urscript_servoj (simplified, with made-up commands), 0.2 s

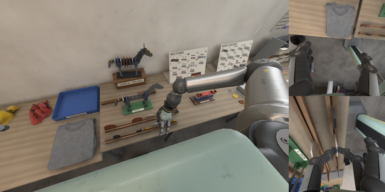R joints 83 58 -114 126 -56 -7 -28, 340 -189 105, -11 27 -96, -99 -2 11, 0, tips 0 -8 144, 23 78 145, 0 8 146, -23 81 144. L joints 14 135 -4 125 -72 42 -146, 340 445 460, 0 0 -100, 0 -100 0, 126, tips 0 76 145, 23 -74 147, 0 -74 147, -23 -74 147. Torso joints 886. Base. Head -16 53. Camera 125 -20 754, 57 -17 -80, -28 -96 0
right: servoj([1.4486, 1.0102, -1.9857, 2.1934, -0.9716, -0.1208, -0.4953])
right: rq_move(255)
right: set_thumb([0.000, -0.008, 0.144])
right: set_index([0.023, 0.078, 0.145])
right: set_middle([0.000, 0.008, 0.146])
right: set_ring([-0.023, 0.081, 0.144])
left: servoj([0.2476, 2.3558, -0.0739, 2.1753, -1.2534, 0.7405, -2.5455])
left: rq_move(0)
left: set_thumb([0.000, 0.076, 0.145])
left: set_index([0.023, -0.074, 0.147])
left: set_middle([0.000, -0.074, 0.147])
left: set_ring([-0.023, -0.074, 0.147])
set_torso([0.886])
set_base([0.000, 0.000, 0.0000])
set_head([-0.2814, 0.9307])

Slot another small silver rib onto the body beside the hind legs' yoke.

right: servoj([1.5042, 1.0081, -1.9582, 2.2286, -0.9876, -0.1075, -0.3075])
right: set_thumb([0.000, 0.005, 0.138])
right: set_index([0.023, 0.077, 0.145])
right: set_middle([0.000, -0.013, 0.135])
left: servoj([0.2470, 2.3543, -0.0751, 2.1757, -1.2525, 0.7382, -2.5451])
set_base([0.000, 0.000, -0.0002])
set_head([-0.2788, 0.9303])
